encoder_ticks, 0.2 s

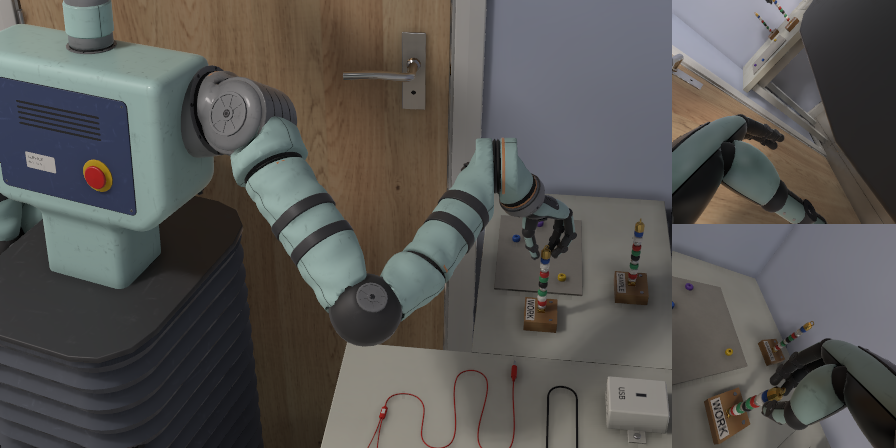R joints -31 46 47 121 71 -92 60, 240 -604 134, -1 0 -100, 70 -71 -1, 16, tips 12 25 104, 21 54 106, 5 53 105. L joints -8 -2 -24 144 67 -131 11, 248 60 81, 0 0 -100, -42 91 0, 81, tips 13 10 103, 18 -89 104, 3 -90 105. Torso joints 253. Base. Camera -1062 -901 1102, 74 36 -57, 42 -91 -4
1693,2567,2583,3422,2859,997,2727,16,12,25,104,21,54,106,5,53,105,1958,2026,1772,3686,2808,560,2171,81,13,10,103,18,-89,104,3,-90,105,253,0,0,2048

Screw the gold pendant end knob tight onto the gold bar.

1677,2570,2625,3331,3054,1112,2284,16,12,25,104,21,54,106,5,53,105,1955,2027,1772,3682,2803,569,2164,81,13,10,103,18,-89,104,3,-90,105,255,0,0,2048
